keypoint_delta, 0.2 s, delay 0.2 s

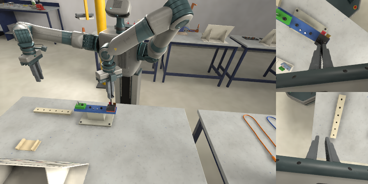R -584 516 795, 0 100 0, -4 0 -100, 21. L -124 525 664, 0 100 0, 79 0 62, 5. Base. Camera 724, 4 59 81, 100 -6 0

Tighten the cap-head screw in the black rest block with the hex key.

R500500500 L500506501496501496504501502 B500500500
